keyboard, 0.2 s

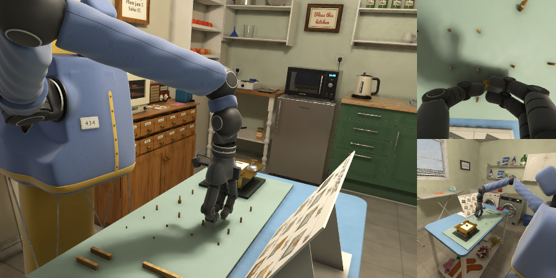R 58 437 811, 0 100 0, 46 0 89, 3, tips 0 -15 159, 15 13 160, -15 9 159. Base. Camera 472, 2 26 96, 100 -8 0

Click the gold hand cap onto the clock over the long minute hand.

> d9 r17 w36 x3
